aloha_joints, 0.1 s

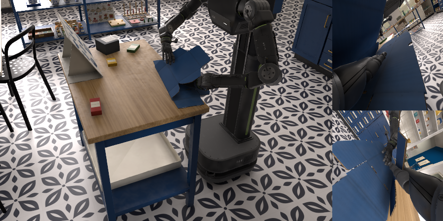R joints -7 54 -24 122 74 -42 -64, 362 -156 811, 33 17 -93, 9 97 21, 28, tips 47 87 62, 23 126 70, 4 129 85, -15 122 82, -34 103 72. L joints 6 49 -51 110 81 -31 -49, 323 76 744, 0 -33 -94, -33 89 -32, 25, tips 46 -87 63, 23 -120 82, 6 -130 85, -12 -123 81, -35 -103 71. Torso joints 732. Base. Camera 1031 1338 1651, -33 -74 -59, -91 41 0
[0.107, 0.847, -0.884, 1.921, 1.410, -0.540, -0.863, 0.31, 0.046, -0.087, 0.063, 0.023, -0.120, 0.082, 0.006, -0.130, 0.085, -0.012, -0.123, 0.081, -0.035, -0.103, 0.071, -0.125, 0.934, -0.425, 2.132, 1.294, -0.738, -1.121, 0.34, 0.047, 0.087, 0.062, 0.023, 0.126, 0.070, 0.004, 0.129, 0.085, -0.015, 0.122, 0.082, -0.034, 0.103, 0.072, 0.732, 0.000, 0.000, 0.000]

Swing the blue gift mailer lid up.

[0.124, 0.835, -0.896, 1.908, 1.339, -0.573, -0.775, 0.13, 0.046, -0.087, 0.063, 0.022, -0.120, 0.082, -0.001, -0.120, 0.094, -0.019, -0.114, 0.089, -0.033, -0.101, 0.073, -0.047, 0.928, -0.439, 2.099, 1.355, -0.777, -1.209, 0.31, 0.045, 0.088, 0.062, 0.028, 0.123, 0.076, 0.004, 0.129, 0.085, -0.015, 0.122, 0.082, -0.034, 0.103, 0.072, 0.731, 0.000, 0.000, 0.000]
